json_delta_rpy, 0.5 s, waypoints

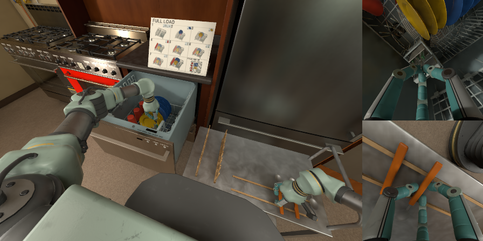R 413 -361 183, 0 0 -100, -1 100 0, 23, tips 0 -19 147, 17 10 146, -17 10 147. L 596 387 290, 5 -2 -100, 98 -19 5, 0, tips 0 9 146, 5 -4 146, -7 -4 146. Base. Head 20 48. Camera 100 27 919, 63 23 -74, 34 -94 0

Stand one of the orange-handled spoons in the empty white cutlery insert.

{"right": {"position": {"x": 0.2, "y": -0.1, "z": 0.0}, "grip": 0.12, "thumb": {"thumb_x": 0.0, "thumb_y": 1.0, "thumb_z": 0.0}, "index": {"index_x": -7.5, "index_y": -4.9, "index_z": 0.5}, "middle": {"middle_x": 0.5, "middle_y": -0.6, "middle_z": 0.5}}, "left": {"position": {"x": -0.2, "y": 0.7, "z": -44.2}, "rotation": {"roll": -0.7, "pitch": -1.1, "yaw": -5.3}, "thumb": {"thumb_x": 0.0, "thumb_y": 1.1, "thumb_z": 0.0}, "index": {"index_x": 1.1, "index_y": 0.0, "index_z": 0.0}, "middle": {"middle_x": -1.0, "middle_y": 0.0, "middle_z": 0.0}}, "base": {"forward": 0.0, "left": 0.2, "turn_left": 0.0}}
